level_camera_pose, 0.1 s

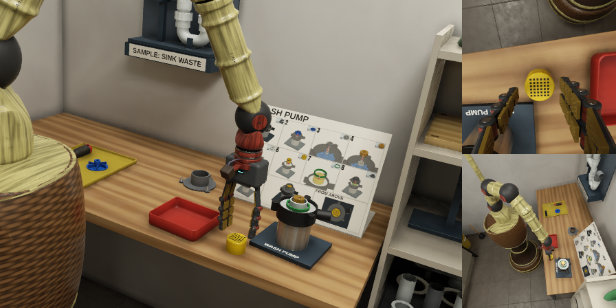R 85 596 1081, 0 100 0, -84 0 54, 62. Base. Camera 666, 4 36 93, 99 -11 0
R521649520500600500416500554062 B500500500

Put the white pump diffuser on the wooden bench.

R524641521500600500416500554062
